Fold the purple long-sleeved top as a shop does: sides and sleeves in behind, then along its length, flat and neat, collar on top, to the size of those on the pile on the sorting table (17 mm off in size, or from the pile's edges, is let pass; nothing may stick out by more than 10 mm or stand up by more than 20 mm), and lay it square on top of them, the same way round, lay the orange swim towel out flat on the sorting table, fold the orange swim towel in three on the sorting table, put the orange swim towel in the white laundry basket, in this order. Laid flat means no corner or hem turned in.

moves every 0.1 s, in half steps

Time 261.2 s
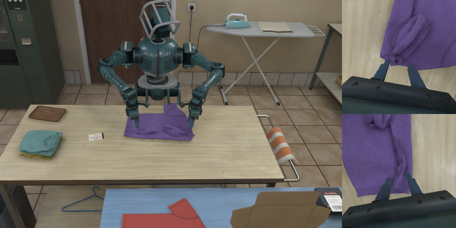C536 R459784597517598502511500401041e407721657 L535782600483599499495500600050e578727668

R503504497500498500500
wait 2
R500500500
hold
R502504499 L500504500
R504512500 L500512500
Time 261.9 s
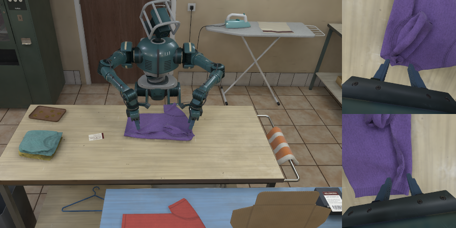C536 R459785596517598502513500401041e408722656 L536784600483599499496500600050e578728668

R510522498 L502524499e503508503
R514530498 L504536500e503508501
R516536497 L504542500
R518538496 L504544498
R516532497 L504538498
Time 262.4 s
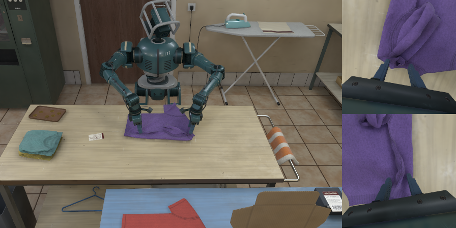C536 R463793596517599503513500401041e411726655 L537793600483599500496500600050e578731667

R513526499 L502530499
R508516499 L502518499
L500508500
hold
hold
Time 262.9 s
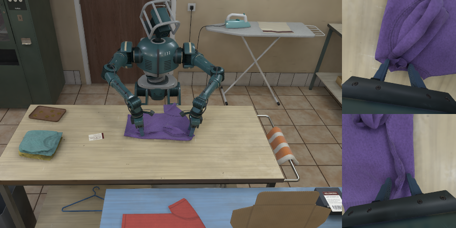C536 R465797596517599502513500401041e413729654 L537797600483599499496500600050e578734667

hold
hold
hold
R498500501
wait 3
R500500500500500500493 L500500500500502500493
hold
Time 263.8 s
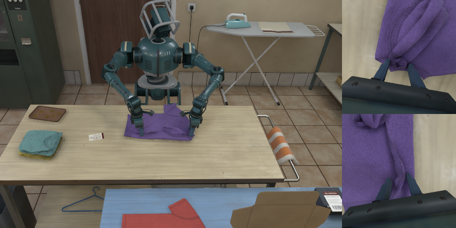C536 R465797596517599502513500401036e412728654 L537797600483599499496500600044e578734667

R500500500500500500493 L500500500500500500493
hold
R500500500500500500493 L500500500500500500493
hold
R500500500500500500493 L500500500500500500493
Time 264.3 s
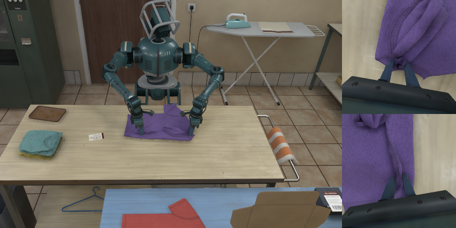C536 R464796596517599502513500401022e412728654 L537797600483599499496500600030e578734667

hold
R500500500500500500494 L500500500500500500493
hold
R500500500500500500497 L500500500500500500494
hold
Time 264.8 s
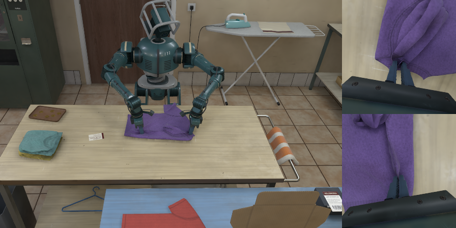C536 R464796596517599502513500401003e412728654 L537797600483599499496500600010e578734667

R500500500500500500497 L500500500500500500497
hold
L500500500500500500497
R500502500500500500504
hold
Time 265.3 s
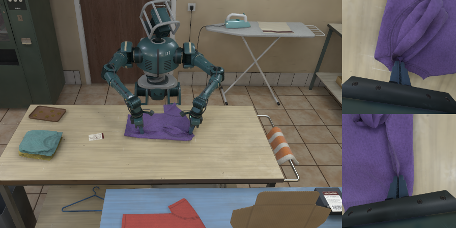C536 R464797596517598502513500401003e412729654 L537797600483599499496500600002e578734667

hold
hold
R500500500 L500500500500500500504
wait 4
R498498501 L500496500
R497494503 L498488501
R496490506 L496480500
R495490509 L494476501
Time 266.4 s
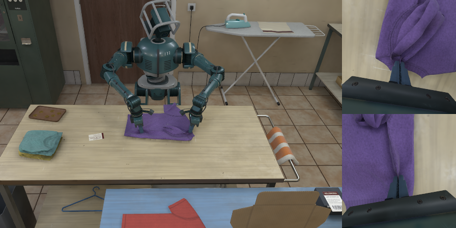C536 R464795597517599502513500401003e411728655 L537794600483599499496500600002e578733667

R493492508 L492474501
R493494508 L490474502
R493496510 L490474502
R494498511 L488476503
R493500510 L486476504
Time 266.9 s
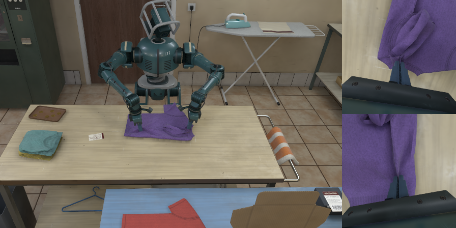C536 R462794599517598502513500401003e408726656 L534788600483599499496500600002e578730667

R493502510 L486476502
R492502510 L486476502e492482497
R491502509e487490506 L484478503
R491504509 L482480504
R492506510 L480482505
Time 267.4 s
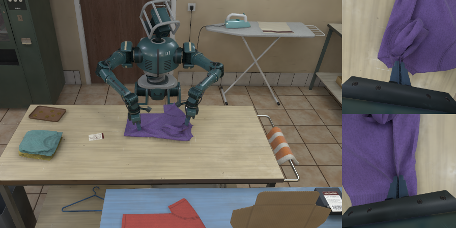C536 R460795601517598502513500401003e404725657 L530782601483599499496500600002e576726667

R493506510 L484486503
R494504505 L487488501
hold
L498498501
hold
R501500502
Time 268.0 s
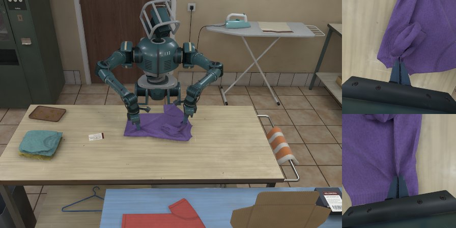C536 R459796602517598502513500401003e403725657 L528780602483599499496500600002e575725666

hold
hold
hold
R500494496
R503486492497500499500
R507476486496500500500
